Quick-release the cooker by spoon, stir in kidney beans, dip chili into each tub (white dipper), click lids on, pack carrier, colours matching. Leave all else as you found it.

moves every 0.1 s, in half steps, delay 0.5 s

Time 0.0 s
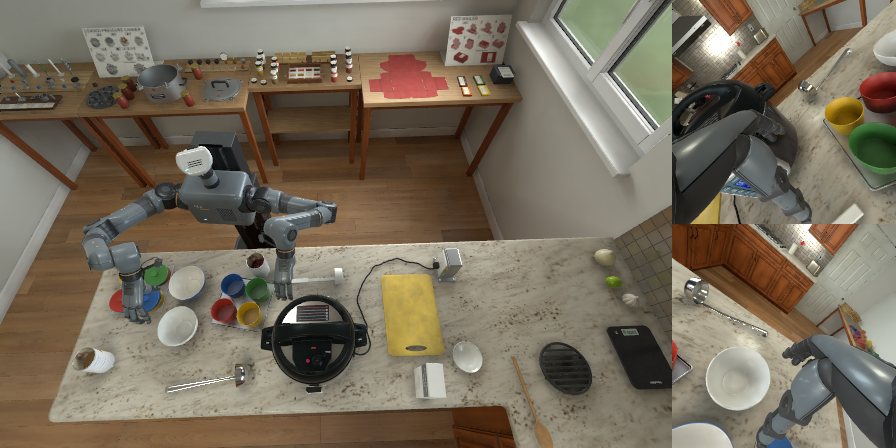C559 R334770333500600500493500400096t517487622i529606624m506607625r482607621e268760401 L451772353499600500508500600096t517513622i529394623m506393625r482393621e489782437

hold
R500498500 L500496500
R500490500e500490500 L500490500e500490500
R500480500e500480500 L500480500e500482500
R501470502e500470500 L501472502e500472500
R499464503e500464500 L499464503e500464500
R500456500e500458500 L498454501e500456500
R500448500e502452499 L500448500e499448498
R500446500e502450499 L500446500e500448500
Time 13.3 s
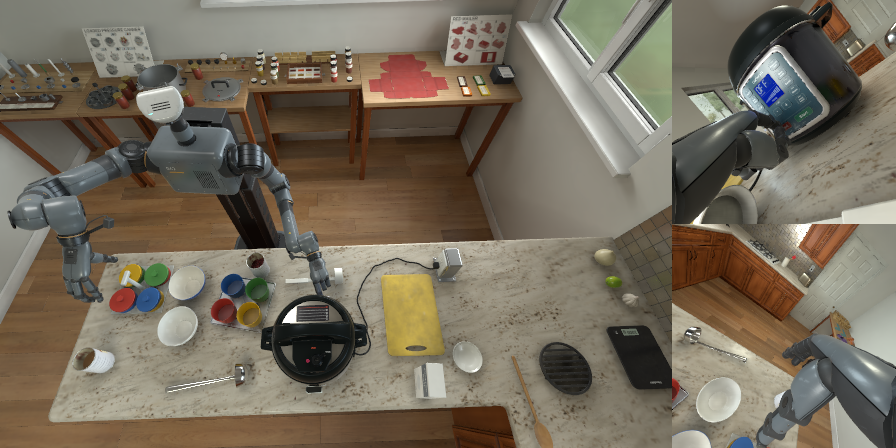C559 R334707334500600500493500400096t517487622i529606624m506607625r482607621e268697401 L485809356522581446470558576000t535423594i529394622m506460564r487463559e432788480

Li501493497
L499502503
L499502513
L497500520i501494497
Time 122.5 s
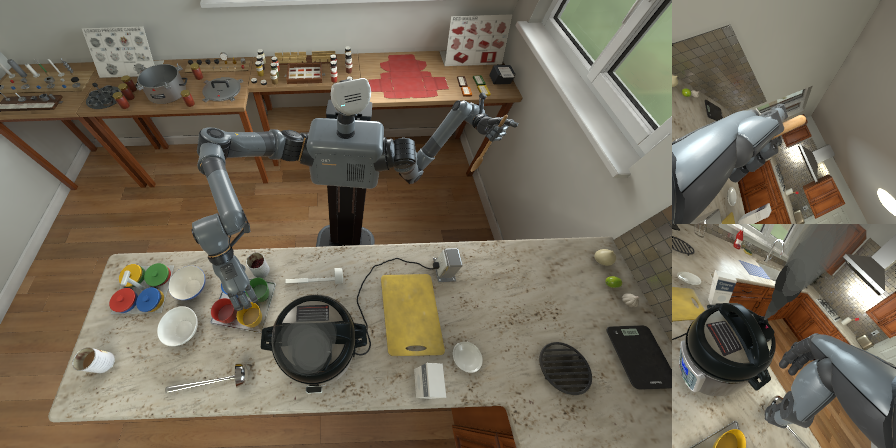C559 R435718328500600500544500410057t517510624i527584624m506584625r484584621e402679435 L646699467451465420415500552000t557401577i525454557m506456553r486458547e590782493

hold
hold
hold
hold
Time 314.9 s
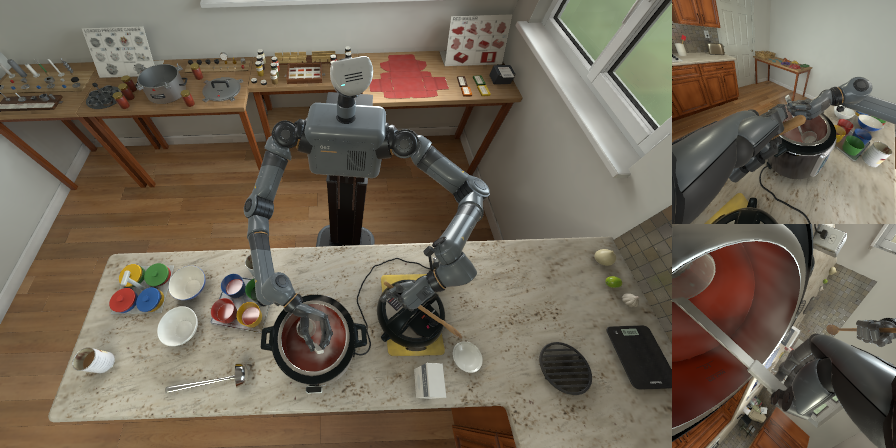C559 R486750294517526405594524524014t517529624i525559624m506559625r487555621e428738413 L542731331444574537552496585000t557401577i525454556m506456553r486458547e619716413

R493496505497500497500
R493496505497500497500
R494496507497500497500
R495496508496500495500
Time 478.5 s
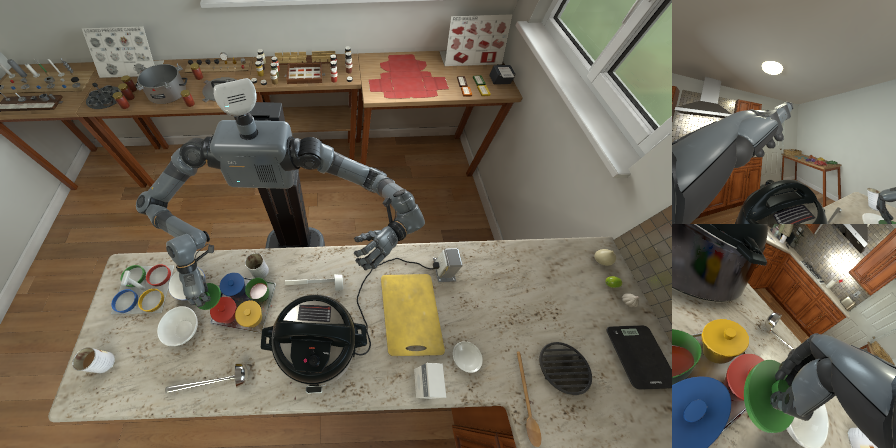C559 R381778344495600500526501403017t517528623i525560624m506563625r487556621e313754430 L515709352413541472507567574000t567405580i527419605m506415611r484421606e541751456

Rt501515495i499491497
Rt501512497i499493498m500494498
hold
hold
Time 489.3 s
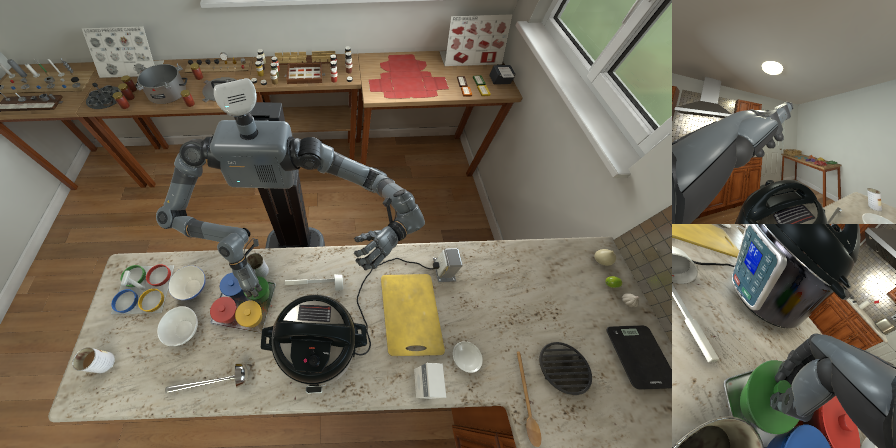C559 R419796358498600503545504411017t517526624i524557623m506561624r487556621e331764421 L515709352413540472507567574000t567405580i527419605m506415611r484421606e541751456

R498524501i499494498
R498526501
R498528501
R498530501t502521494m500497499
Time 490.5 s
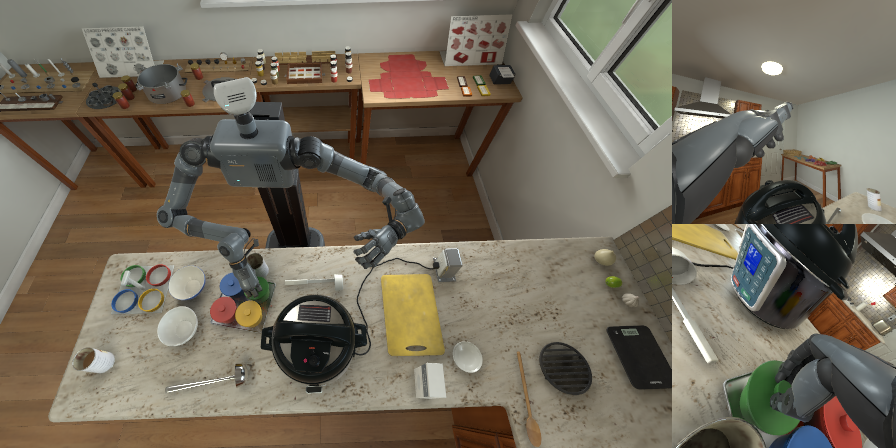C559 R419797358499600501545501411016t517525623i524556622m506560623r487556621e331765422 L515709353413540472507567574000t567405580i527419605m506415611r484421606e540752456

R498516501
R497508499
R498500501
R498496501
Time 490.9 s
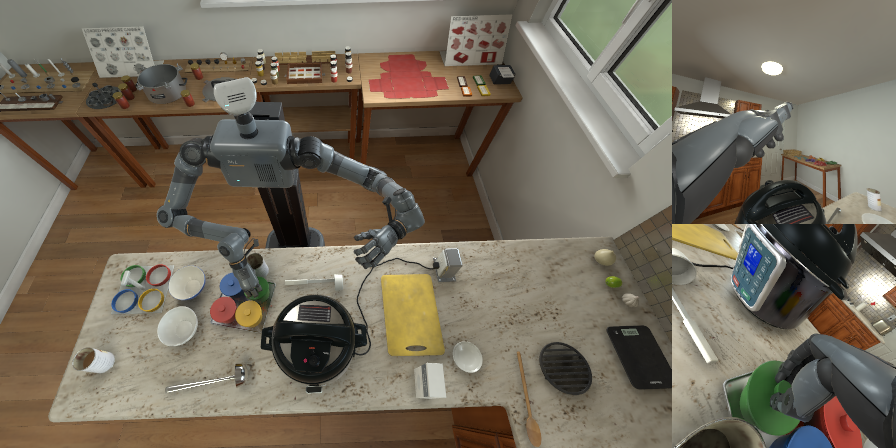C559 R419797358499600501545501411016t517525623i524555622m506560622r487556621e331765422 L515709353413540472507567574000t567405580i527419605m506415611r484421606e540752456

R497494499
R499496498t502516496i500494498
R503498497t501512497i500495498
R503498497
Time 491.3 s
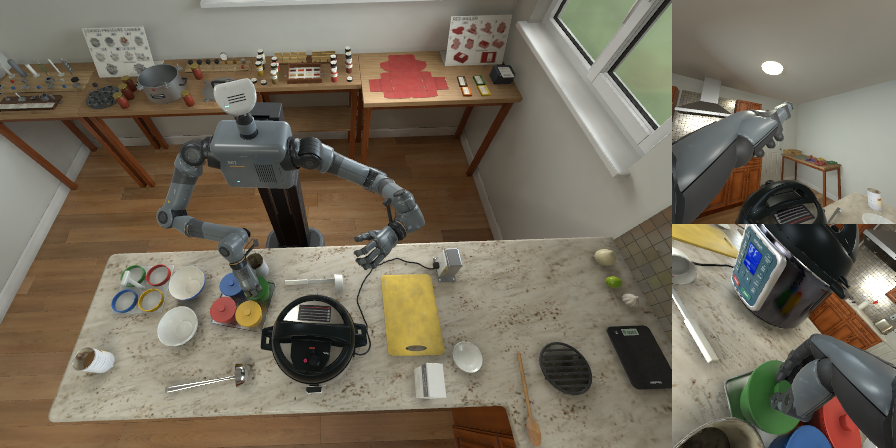C559 R419797358498600503545503411016t517526623i524556623m506561623r487556621e331765422 L515709352413540472507567574000t567405580i527419605m506415611r484421606e541752456

R502500495
R501502497t502512497
R500504500
R499506503
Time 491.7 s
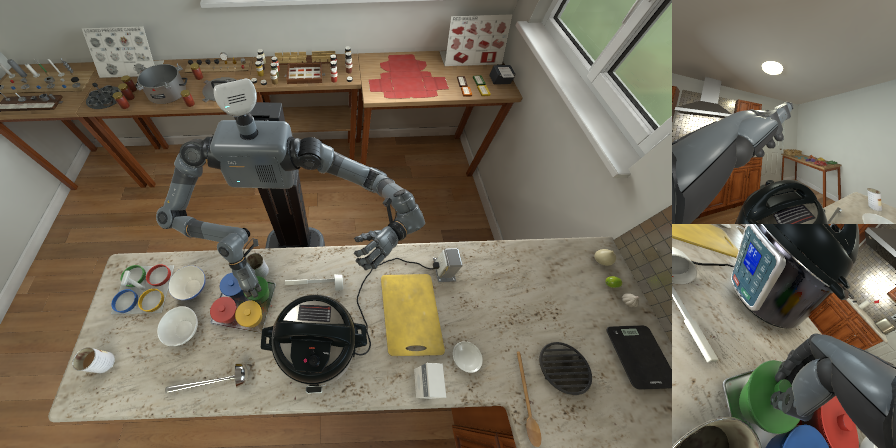C559 R419796358498600503545504411016t516528623i524558623m506562624r487556621e331764421 L515709352413540472507567574000t567405580i527419605m506415611r484421606e541752456

R498508501
R498506501
hold
hold
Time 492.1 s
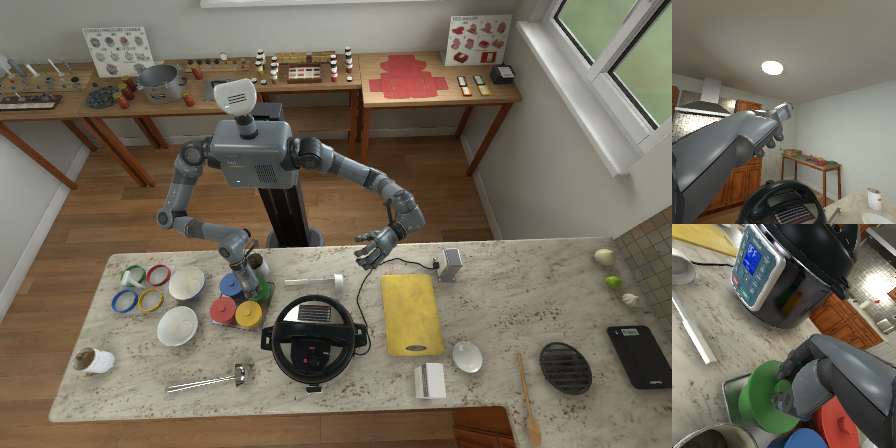C559 R419796357497600503545504411016t517527623i525558623m506562624r487556621e331764421 L515709352413540472507567574000t567405580i527419605m506415611r484421606e541751456

hold
hold
R500502500
R500504500
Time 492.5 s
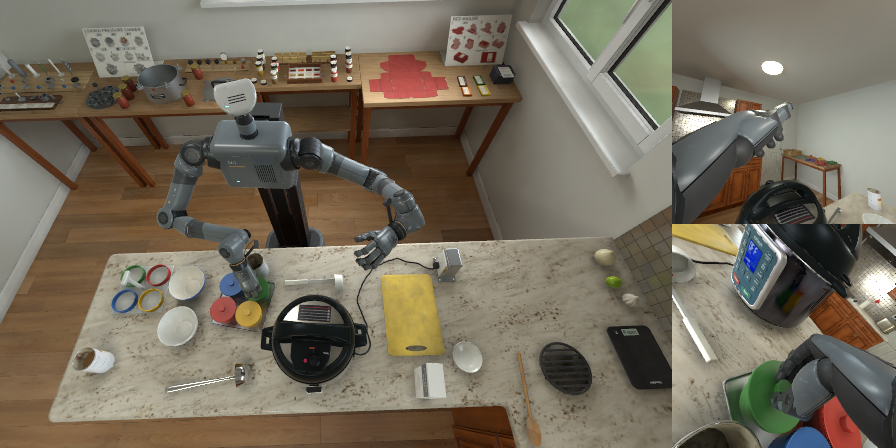C559 R419797358497600503545504411016t517527623i525558623m506562624r487556621e331765421 L515709352413540472507567574000t567405580i527419605m506415611r484421606e541751456

R501508502
R499512503t502514497i499493498m500493498
R499514503t502515496i499492497
R498518501t502517496i499491497
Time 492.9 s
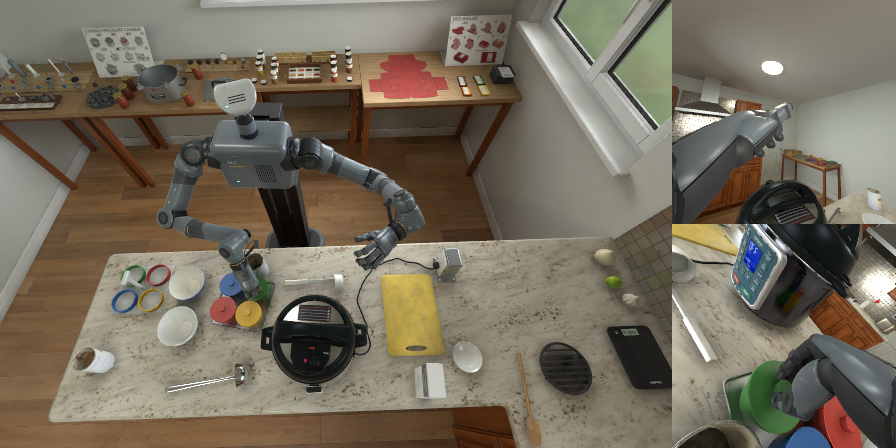C559 R419797358497600503545504411016t517527623i525558623m506562624r487556621e331765421 L515709352413540472507567574000t567405580i527419605m506415611r484421606e541752456

R498520501t502517495m500492497
R498522501
R498526501
hold
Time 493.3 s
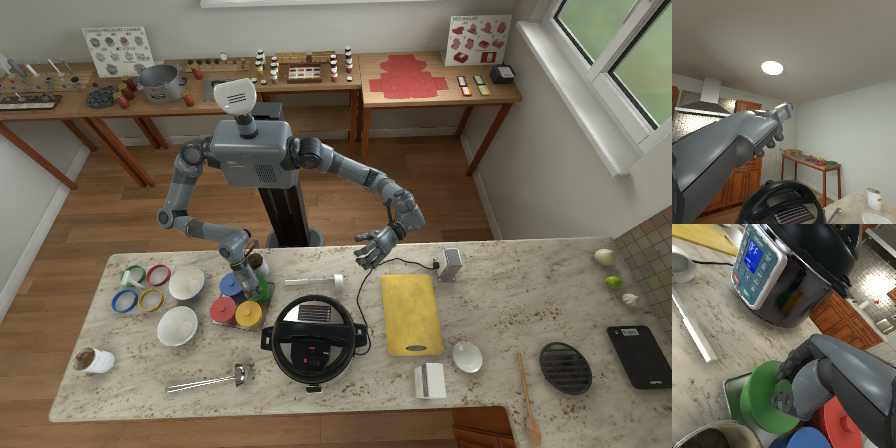C559 R419797358498600503545503411016t517528623i525558623m506562624r487556621e331765421 L515709352413540472507567574000t567405580i527419605m506415611r484421606e541751456

R496528501t502519495i499493498m500495499
R496530501
R496532501
R498534501
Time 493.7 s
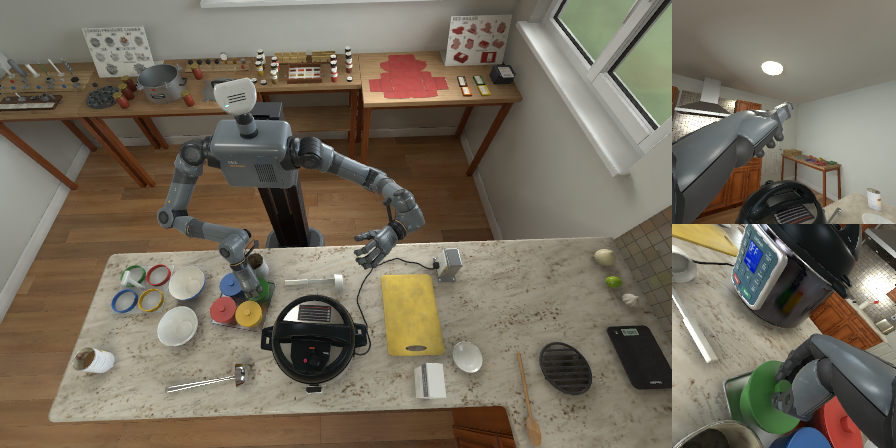C559 R419798358498600503545503411016t516527623i524557623m506562624r487556621e331765421 L515709353413540472507567574000t567405580i527419605m506415611r484421606e540752456

R498536501
hold
hold
hold
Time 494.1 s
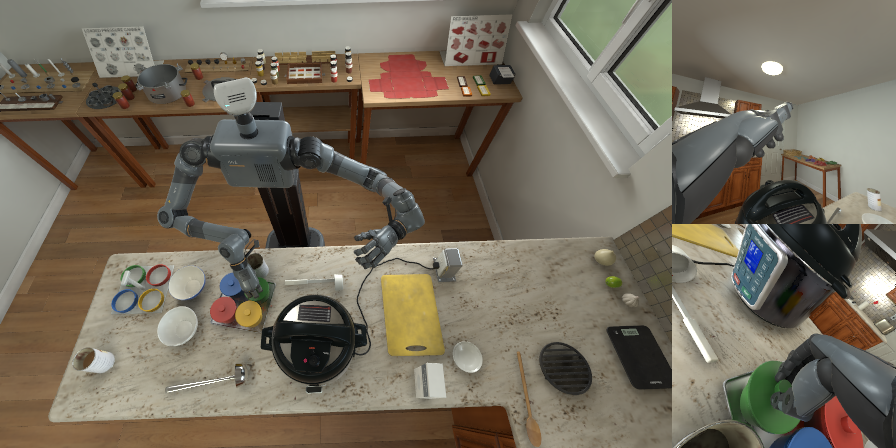C559 R419798358498600502545503411016t516527623i524557624m506562624r487556621e331765422 L515709353413540472507567574000t567405580i527419605m506415611r484421606e540752456

hold
hold
hold
hold
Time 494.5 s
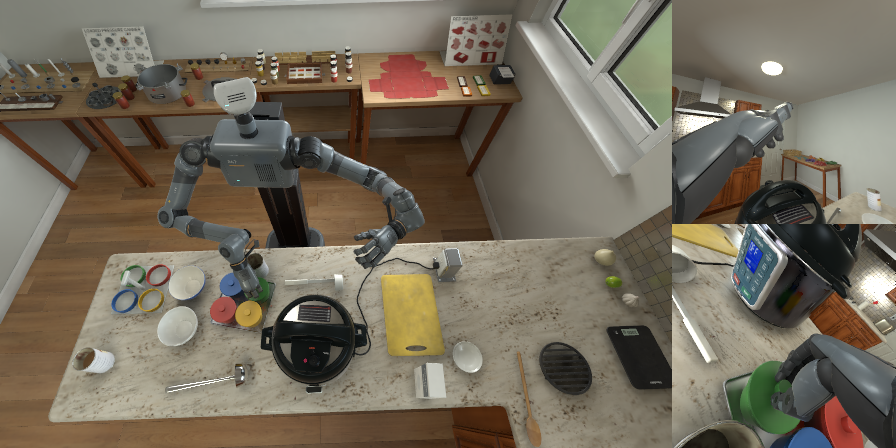C559 R419798358498600502545503411016t516527623i524557624m506562624r487556621e332765422 L515709353413540472507567574000t567405580i527419605m506415611r484421606e540752456

hold
hold
hold
hold
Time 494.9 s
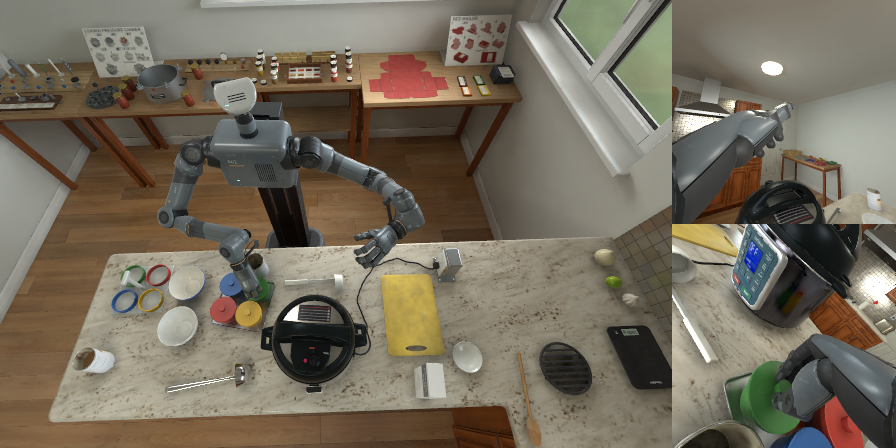C559 R419798358498600502545503411016t516527623i524557624m506562624r487556621e332765422 L515709353413540472507567574000t567405580i527419605m506415611r484421606e540752456

hold
hold
hold
hold
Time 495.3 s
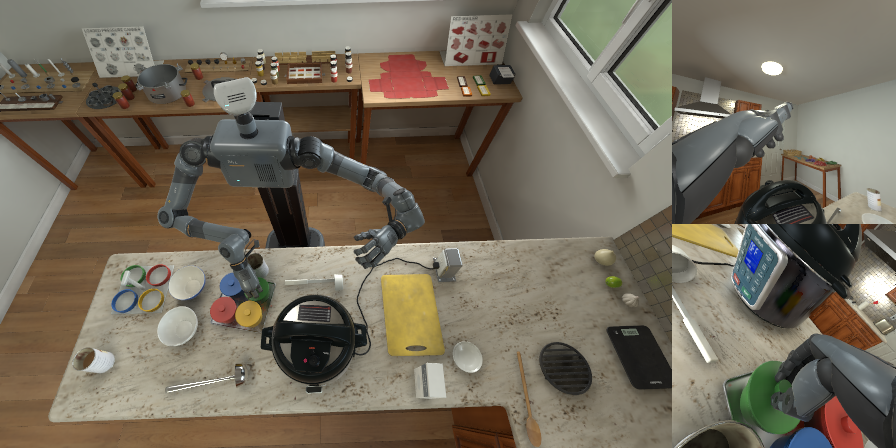C559 R419798358498600502545503411016t516527623i524557624m506562624r487556621e332765422 L515709353413540472507567574000t567405580i527419605m506415611r484421606e540752456

R496518501
R496498501e493492498
R499476503
R500452504
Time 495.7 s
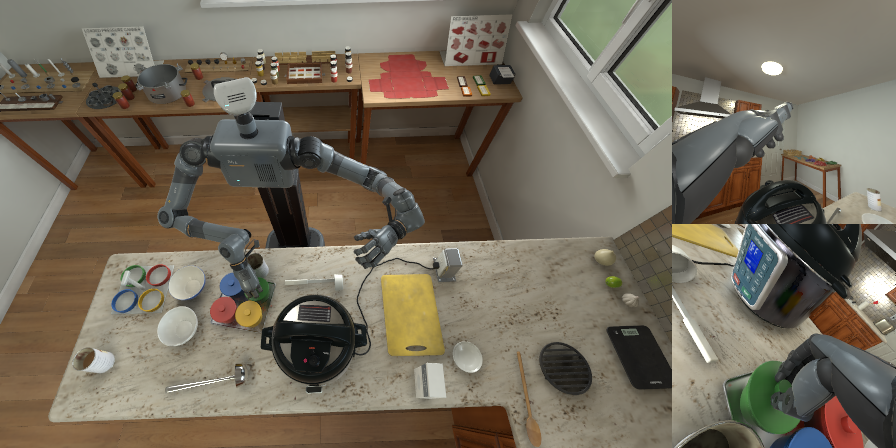C559 R419798358498600502545503411016t516527623i524557624m506562624r487556621e332765422 L515708353413540472507567574000t567405580i527419605m506415611r484421606e541752456

R502428506t502516495
R499414503t502512497i500494498m500494498
R495414498t502514496
R483420494502502499500t502516495i499492497m500493497
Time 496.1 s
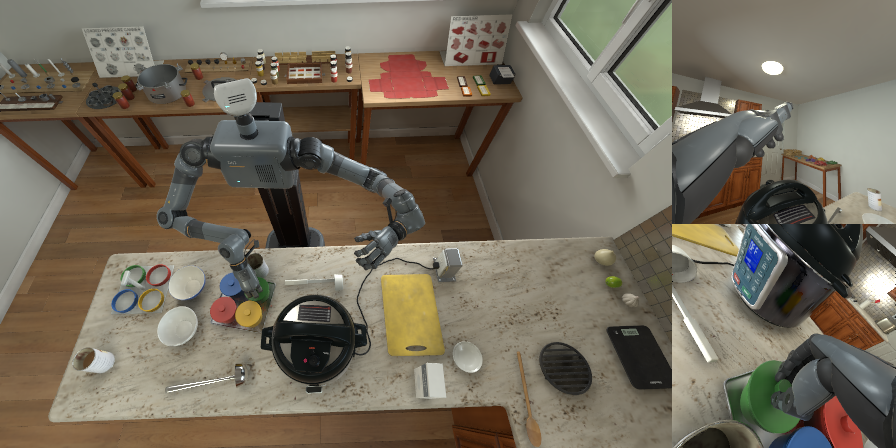C559 R419797358497600504545504411016t516528623i524558624m506563625r487556621e331765421 L515709352413540472507566574000t567405580i527419605m506415611r484421606e541752456

R455436494500508500500t502518495i499491497
R424450492500512500500
R405460491500514500500e444480528
R396466490500516500500e441478535
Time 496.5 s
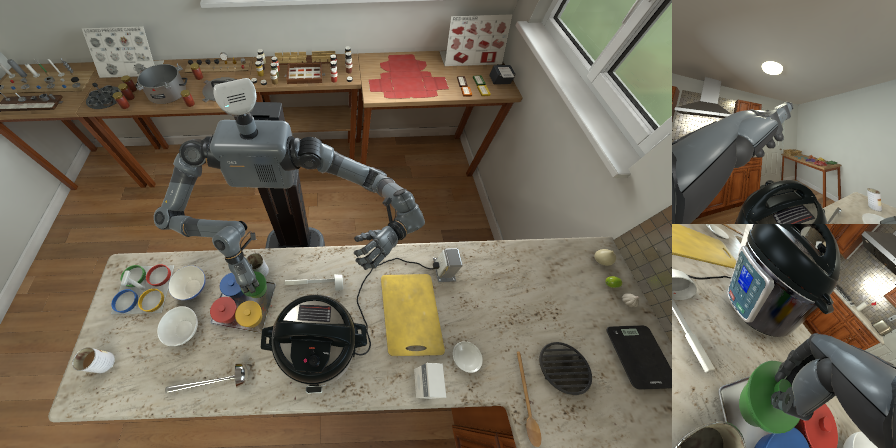C559 R419782359497600503545504411016t516528623i525558624m506563625r487556621e331761417 L515709352413540472507567574000t567405580i527419605m506415611r484421606e541751456

R395468488500518500500
R397468488500516500500
R397468488500516500500
R394468491498516501500
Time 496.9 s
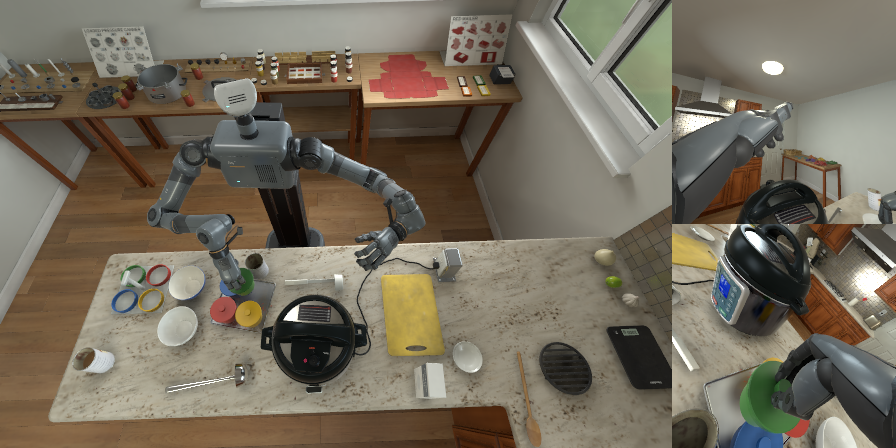C559 R407768357498600503539504408016t516528623i525558624m506563625r487556621e327756417 L515709352413540472507567574000t567405580i527419605m506415611r484421606e540751456

R393470494498514501500
R394472497500512500500
R394476502500510500500
R393480506501508502500
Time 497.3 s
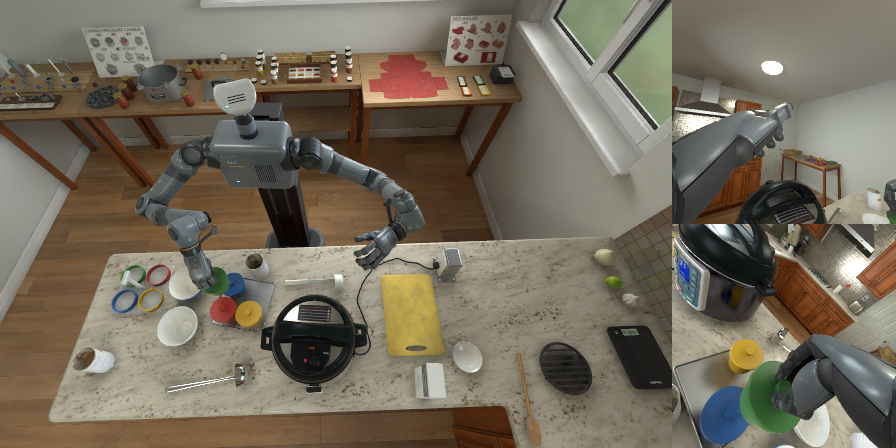C559 R385761354499600503528503404016t516529623i525558624m506563625r487556621e315752425 L515709352413540473507567574000t567405580i527419605m506415611r484421606e541751456

R393482511499504503500
R392486515498502501500
R393490521
R392494526
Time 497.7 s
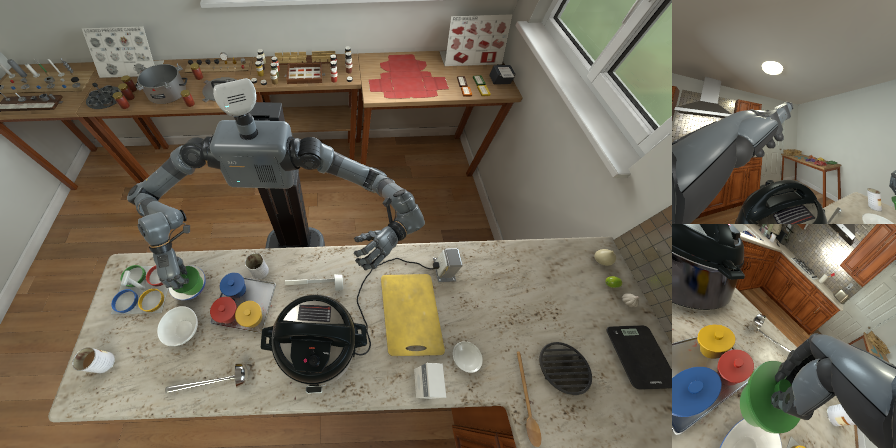C559 R363755353500600503519503402016t516529623i525558624m506563625r487556621e306748436 L515709352413540472507567574000t567405580i527419605m506415611r484421606e541751456

R395500529501504502500
R397504533
R398508536500506500500
R400512542500508500500
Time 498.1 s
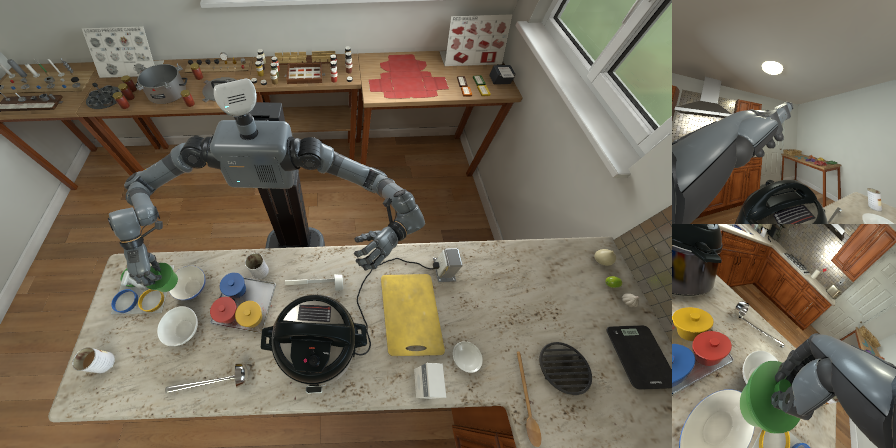C559 R340752355500600501516502401016t516529623i525558624m506563625r487556621e300746448 L515709352413540472507567574000t567405580i527419605m506415611r484421606e541751456

R399516545501508502500
R402518546501508502500
R402518546500508500500
R402518546500508500500
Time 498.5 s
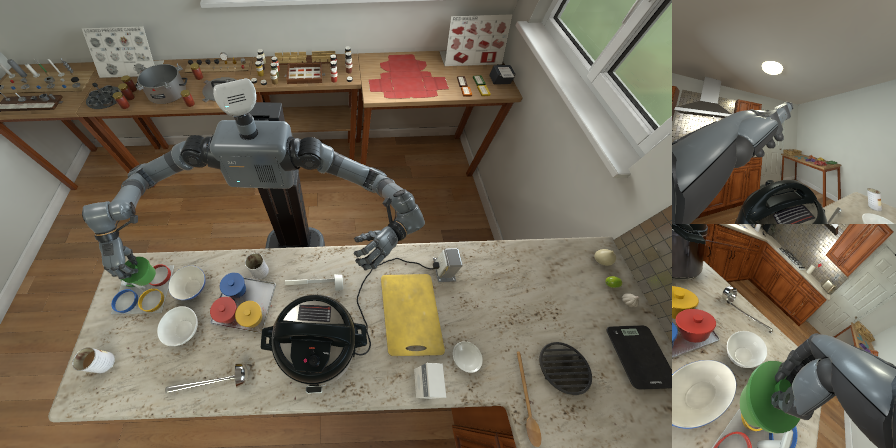C559 R317752362500600501514501401016t516529623i525558624m506563625r487556621e298747461 L515709352413540472507567574000t567405580i527419605m506415611r484421606e540751456

R402516546501508502500
R409516543501506502500
R444510528500504500500
R482502509
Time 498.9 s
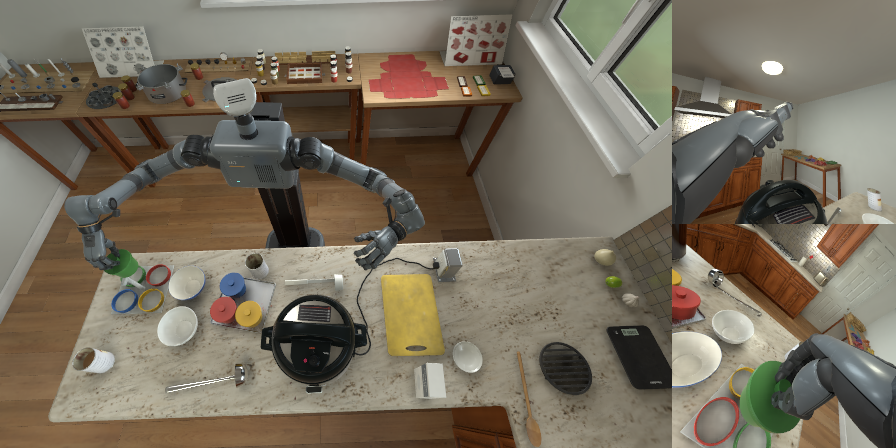C559 R296755371500600501508501400016t516529623i525558624m506563625r487556621e300751471 L515709352413540472507567574000t567405580i527419605m506415611r484421606e540751456

hold
hold
R502498499501500502500
Rt504517495i499491496m500492497
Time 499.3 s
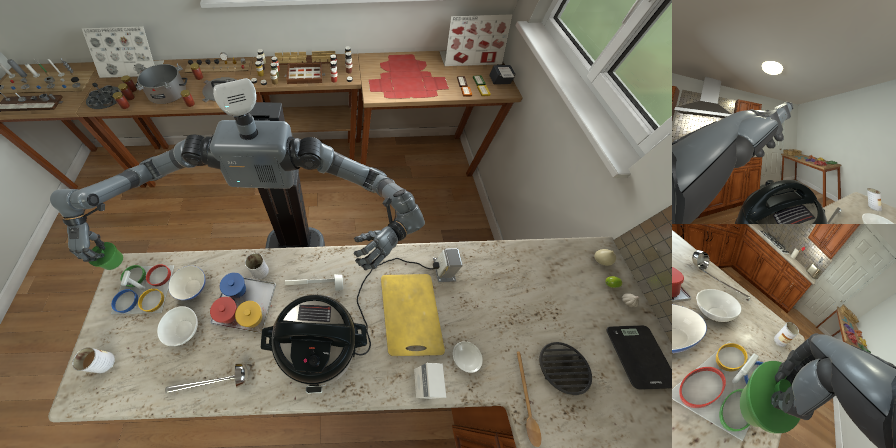C559 R276758380500600500504500400016t516529623i525558624m506563625r487556621e301753477 L515709352413540472507567574000t567405580i527419605m506415611r484421606e540751456

hold
hold
hold
hold
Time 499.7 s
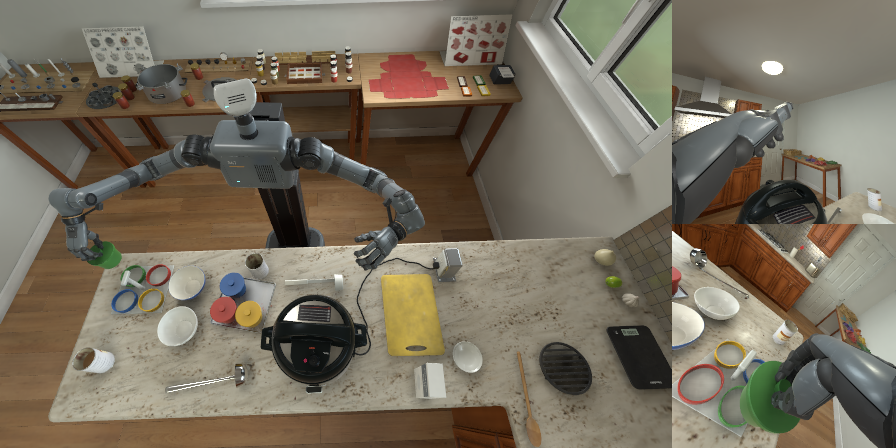C559 R276758380500600500503500400016t516529623i524558624m506563625r487556621e301753477 L515709352413540472507567574000t567405580i527419605m506415611r484421606e540751456

R504538494
R505578492501500502500
R505592492
R504584494499500503500
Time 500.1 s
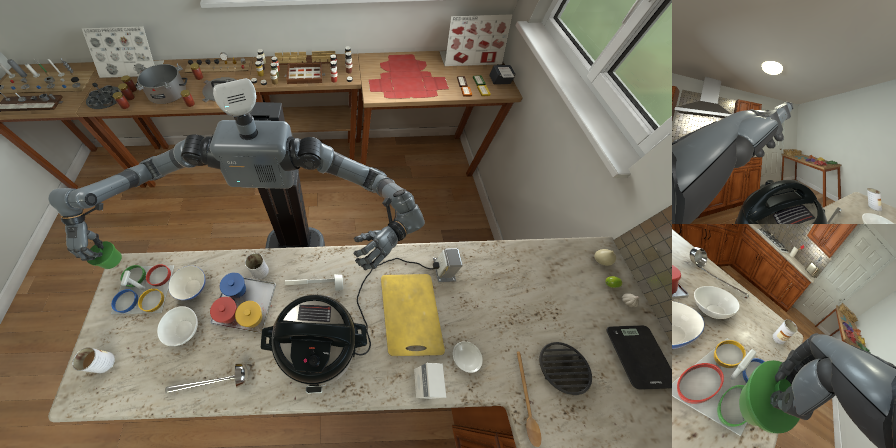C559 R275758380500600500503500400015t517528623i525558624m506563625r487556621e301753477 L515709352413541472507567574000t567405580i527419605m506415611r484421606e541751456

R505574496
R507566497t501517495
R511554494
R510544492
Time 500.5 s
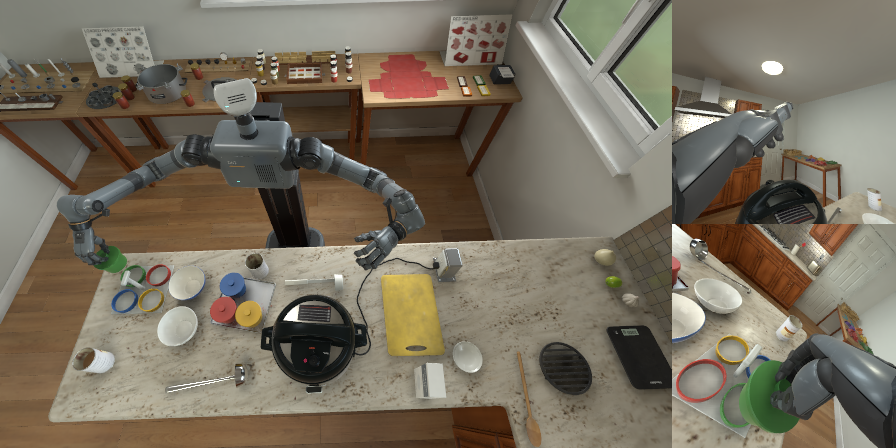C559 R276769379499600501503501400015t517528623i525558624m506563625r487556621e303755478 L515709352413540472507567574000t567405580i527419605m506415611r484421606e541752456

R506524493
R504508499
hold
R501498502
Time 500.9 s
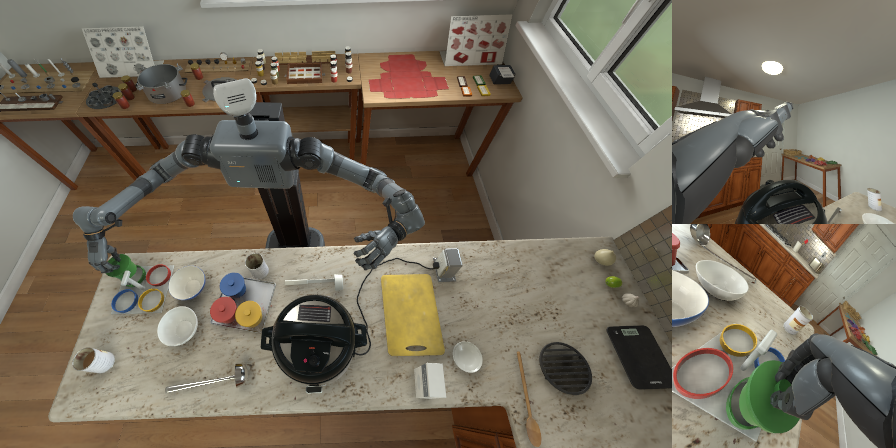C559 R277785378499600500503500400015t517528623i524558624m506563625r487556621e307761481 L515709352413541472507567574000t567405580i527419605m506415611r484421606e541751456

hold
hold
R498510501
R498522501
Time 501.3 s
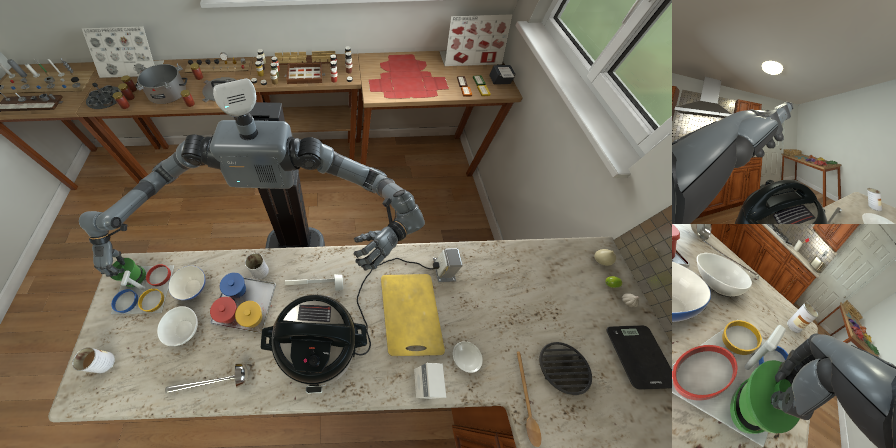C559 R278789377499600500503500400015t516528623i524558624m506563625r487556621e309763481 L515709352413541472507567574000t567405580i527419605m506415611r484421606e541751456

R498528501
R500526500
R500522500
R501516502
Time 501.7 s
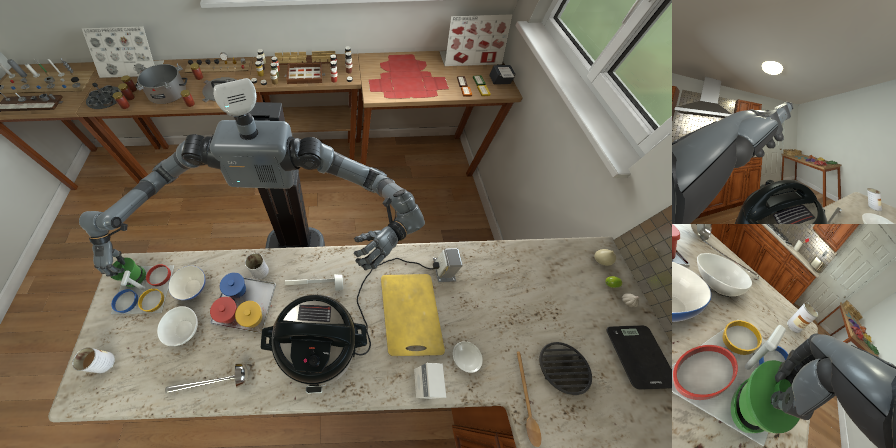C559 R278789377499600500503500400015t516528623i524558624m506563625r487556621e309763481 L515709352413540472507567574000t567405580i527419605m506415611r484421606e541751456

R501508502
hold
R498508501
hold
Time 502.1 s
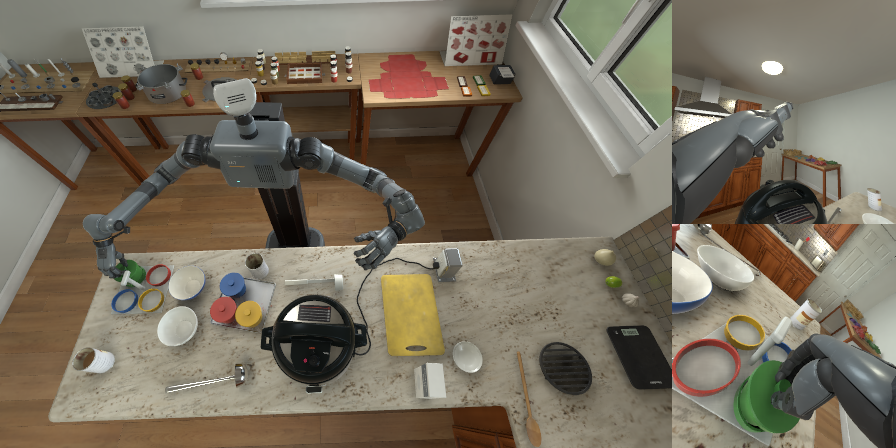C559 R278795377499600500503500400015t516528623i524558624m506563625r487556621e310764481 L515709352413540472507567574000t567405580i527419605m506415611r484421606e540751456

R498500501
hold
hold
hold
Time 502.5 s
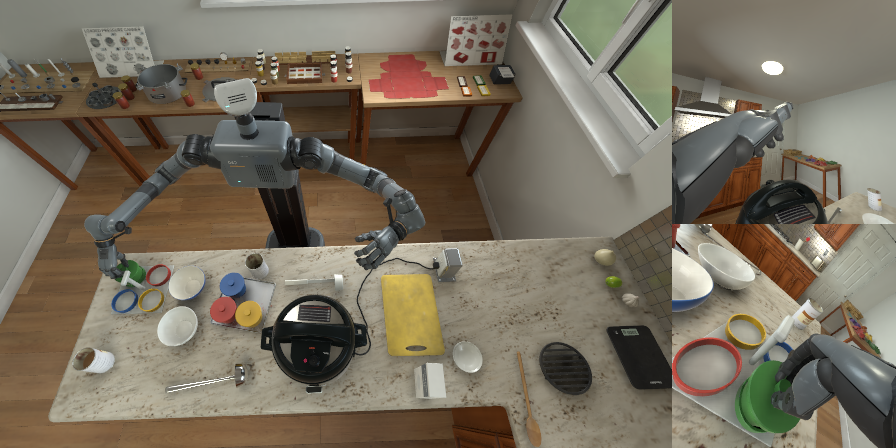C559 R278796377498600499503500400015t516529623i525558624m506563625r487556621e310765481 L516709352413540472507567574000t567405580i527419605m506415611r484421606e540751456

R500500500
hold
hold
hold
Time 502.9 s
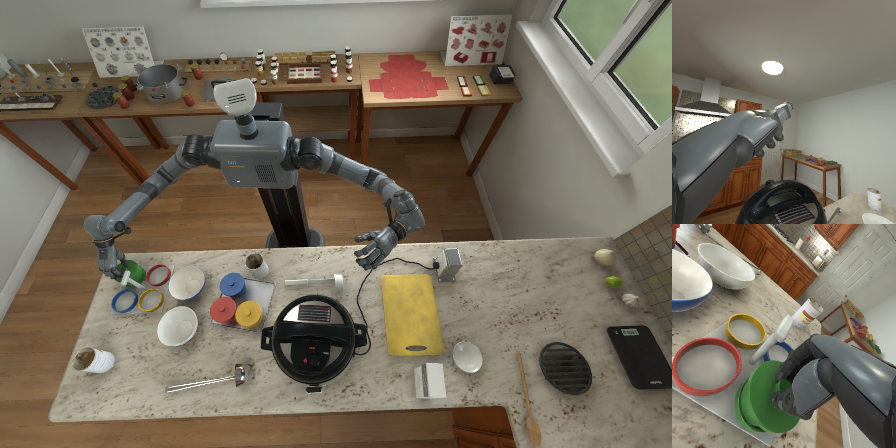C559 R278796376499600500503500400015t516529623i525558624m506563625r487556621e310765481 L515709352413540472507567574000t567405580i527419605m506415611r484421606e540752456

Rt502516495i499492497
Rt501508498i500496499m500496499
Rt500499500i500501500m500500501
Rm500501500r500501500
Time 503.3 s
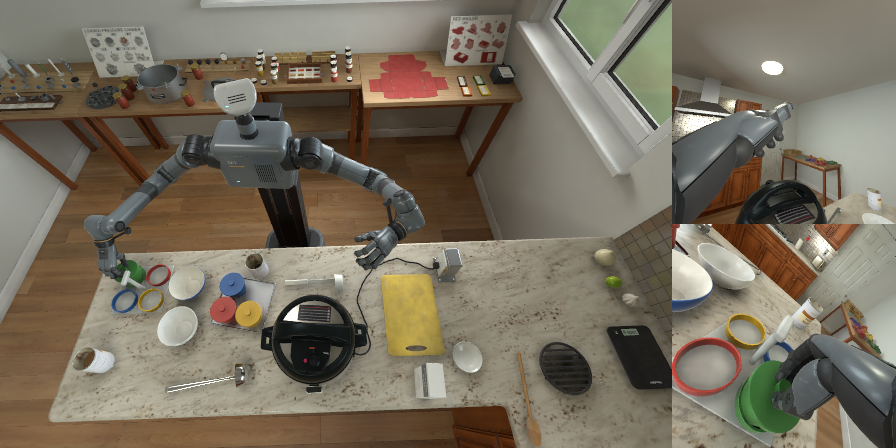C559 R278796376499600500503500400015t516529623i525558624m506563625r487556621e310765481 L515709352413540472507567574000t567405580i527419605m506415611r484421606e541752456

Rt500499500i500501500m500502500r500502500
Rt500498500i500502500m500502500r500503500
Rt500497500i500503500m500503500r500504500
Rt500491500i501513500m500510499r499512500
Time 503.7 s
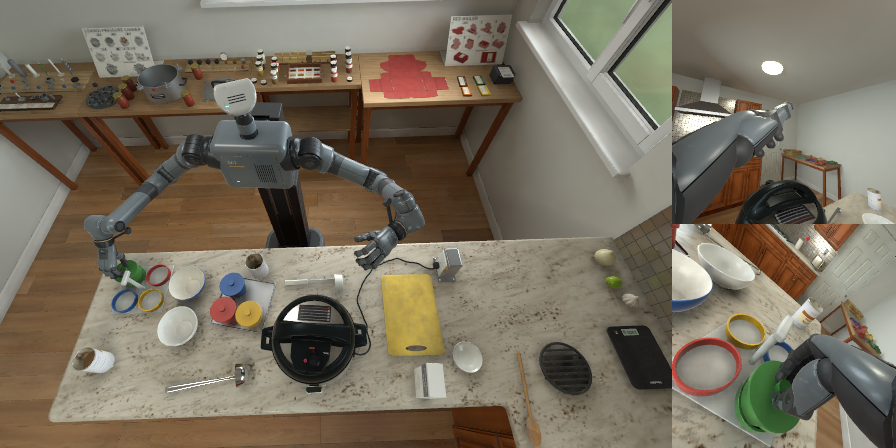C559 R278796376499600500503500400016t516528623i525558624m506563625r487556621e310765481 L515709352413540472507567574000t567405580i527419605m506415611r484421606e540751456

Ri501515500m500509499
Ri501509500m500505500r499510500
Rr499506500
R500482500t501500500
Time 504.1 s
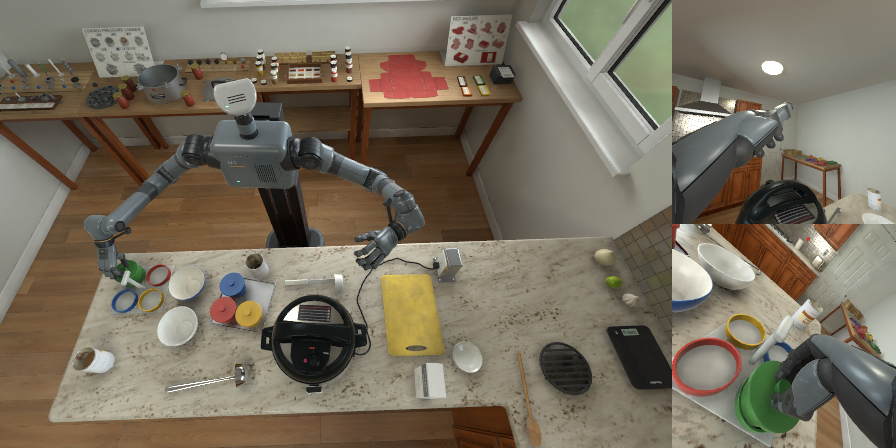C559 R278796376499600500503500400021t516526623i525561624m506566625r486559621e310765481 L515709352413540472507567574000t567405580i527419605m506415611r484421606e541751456

R498454501r500502500
R501434502t500502501
R504428500t500501501m500501500r500501500
R522432496500498500500t500501500
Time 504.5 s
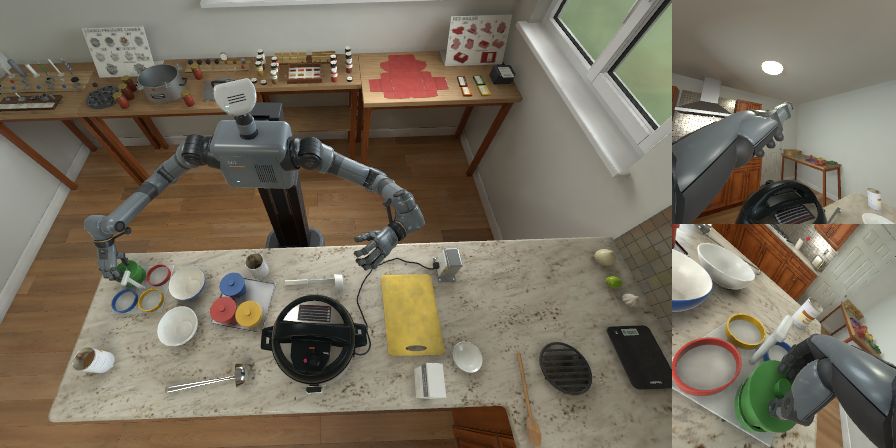C559 R278796376499600500503500400040t516518623i526574624m506574625r485571621e310765481 L515709352413540472507567574000t567405580i527419605m506415611r484421606e540751456

R546442491500496500500
R570454488500496500500t500499500i500502501m500501500r500502500
R589462486500494500500t500499500i500501501r500501500
R598470482498492501500t500498500i500502500m500502500r500502500
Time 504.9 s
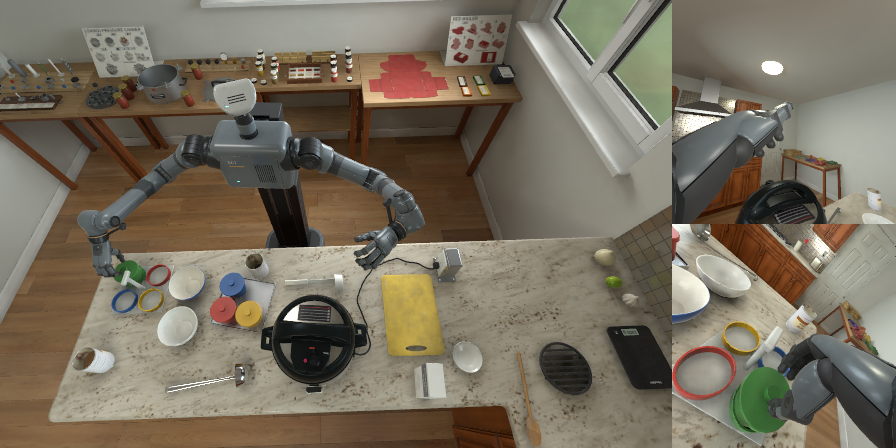C559 R278786377499600500503500400039t517519624i526574624m506574625r485574621e308762481 L515709352413540472507567574000t567405580i527419605m506415611r484421606e540751456

R599476480498492501500t500500499i500499500m500499500r500499500
R598486476499490498500t500498500i500501500m500501500r500501500
R596494472499490496500
R595504468496490495500
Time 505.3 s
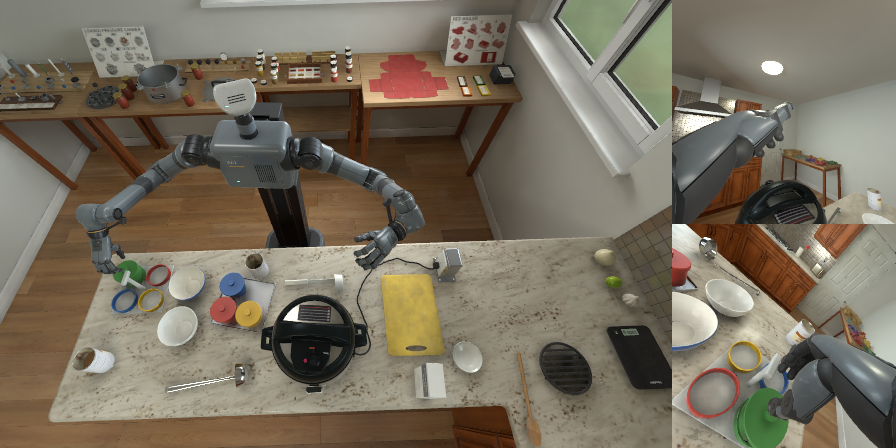C559 R290774375498600500506500400040t517519624i526575625m506575625r485575621e306760480 L515709352413541472507567574000t567405580i527419605m506415611r484421606e540752456

R596512466496488495500
R597518463496486495500
R597520463496486495500
R596520466496486495500
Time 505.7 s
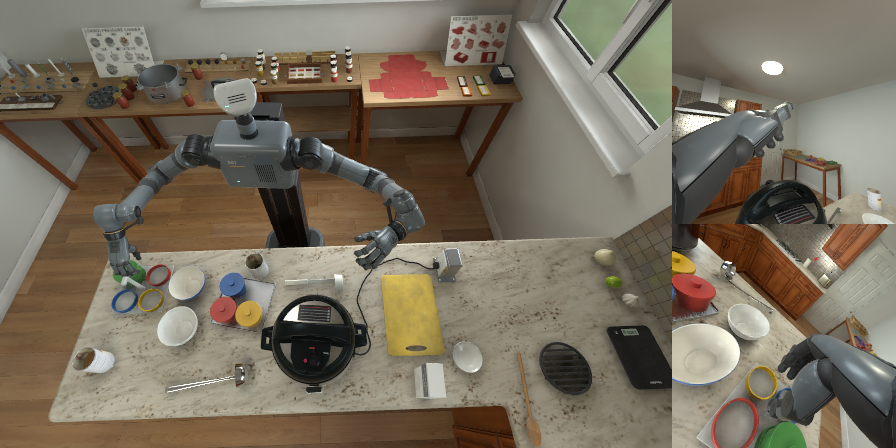C559 R311770371498600499512499401042t517517624i526576625m506576625r485576621e306760477 L515709352413540472507567574000t567405580i527419605m506415611r484421606e541751456

R597520468498486494500
R598518476498486494500
R599518484499486496500
R599518495500484500500
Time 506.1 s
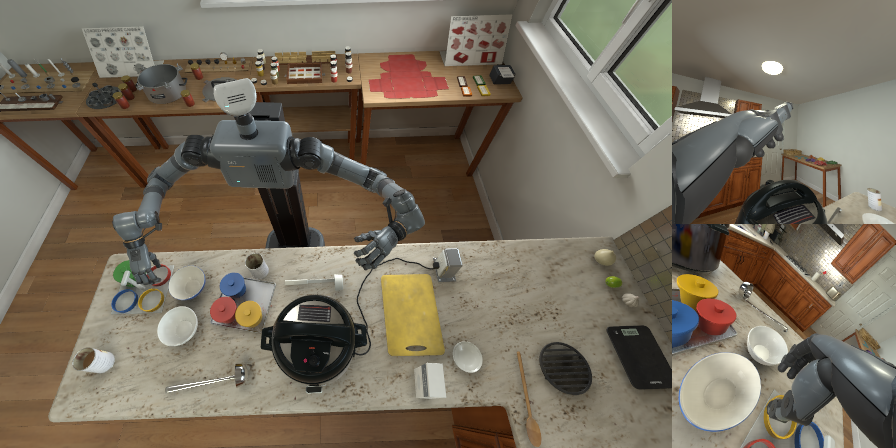C559 R332773363501600497521496402044t517516624i526576625m506577625r485577621e307762470 L515709352413541472507567574000t567405580i527419605m506415611r484421606e541751456

R599518503501482502500
R601516513501482504500
R602516521503482503500
R602516526504482505500
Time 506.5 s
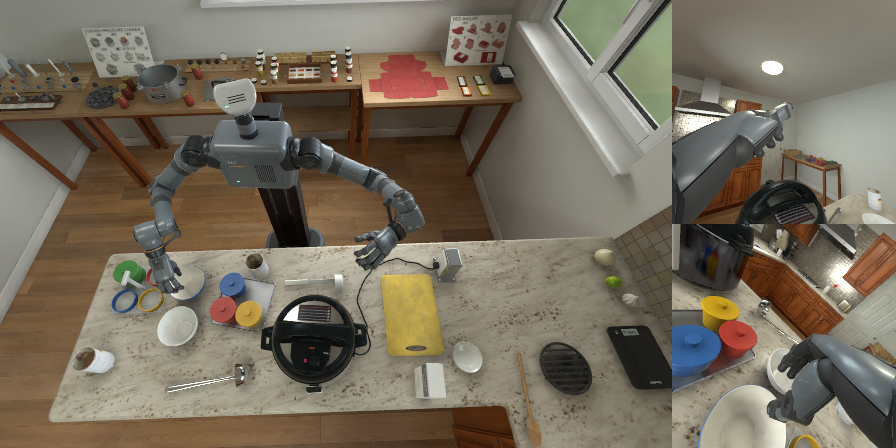C559 R353777357505600496531494405044t517516624i526576625m506577625r485577621e310765460 L515709352413541472507567574000t567405580i527419605m506415611r484421606e541751456

R600516526504482505500
R575512518503486503500
R533506509
R505502502
